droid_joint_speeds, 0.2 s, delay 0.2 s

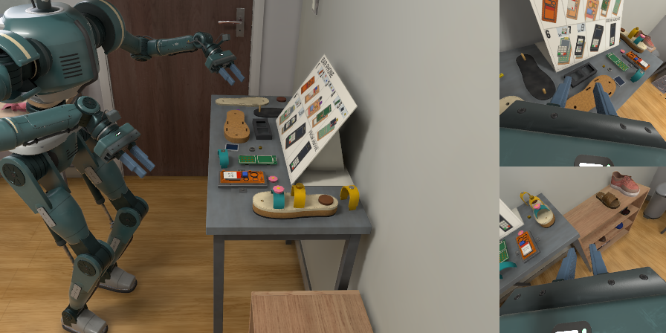R joints 78 69 -96 142 -162 80 92, 445 -259 145, 81 -13 -57, -16 -99 0, 26. L joints -8 58 17 113 -101 50 -19, 494 374 157, 77 -39 -50, -45 -89 0, 43. Torso joints 414. Base. Camera 908 -1060 749, -20 81 -55, 96 26 5

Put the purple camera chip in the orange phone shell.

[0.00, 0.00, 0.00, 0.00, 0.00, 0.00, 0.00, 0.77, 0.50, 0.02, -0.38, -0.83, 0.62, 0.64, -1.17, 0.82, 0.000, 0.000, 0.000, 0.00]
